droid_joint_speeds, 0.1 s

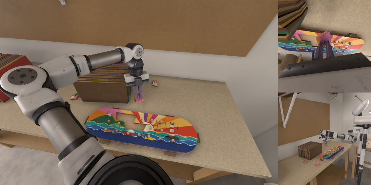R joints -45 106 92 107 60 90 -65, 652 -80 136, -28 -3 -96, 9 -100 0, 10. Torso joints 684. Base. Head -10 47. Camera 249 -14 595, 67 -12 -73, -17 -98 0

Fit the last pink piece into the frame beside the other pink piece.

[-0.82, 0.14, -0.03, 0.45, -0.16, -0.54, -1.17, 1.00, 0.000, 0.000, 0.000, 0.00, 0.00, 0.00]
